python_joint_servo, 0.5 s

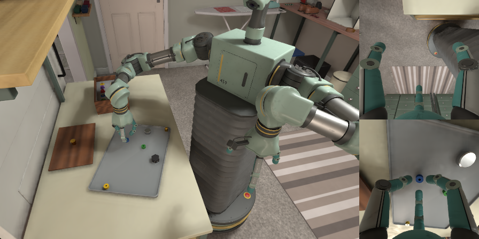R joints 62 48 -66 102 -148 118 78, 488 -276 44, 0 0 -100, -36 93 0, 35, tips 0 -25 146, 22 13 146, -22 12 147. L joints 102 60 -82 129 -117 124 -62, 363 270 240, 0 0 -100, 0 -100 0, 142, tips 0 82 147, 71 -41 147, -71 -41 147. Torso joints 390. Base. Camera 802 389 764, -53 -53 -66, -72 69 3
right.servo_j([1.086, 0.832, -1.154, 1.782, -2.580, 2.066, 1.366])
right.gripper.move(0.035)
right.move_thumb(0.000, -0.025, 0.146)
right.move_index(0.022, 0.013, 0.146)
right.move_middle(-0.022, 0.012, 0.147)
left.servo_j([1.778, 1.046, -1.435, 2.256, -2.047, 2.170, -1.087])
left.gripper.move(0.142)
left.move_thumb(0.000, 0.082, 0.147)
left.move_index(0.071, -0.041, 0.147)
left.move_middle(-0.071, -0.041, 0.147)
torso.move(0.390)
base.move(0.000, 0.000, 0.000)

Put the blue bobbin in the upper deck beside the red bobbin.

right.servo_j([1.069, 0.831, -1.153, 1.776, -2.585, 2.049, 1.369])
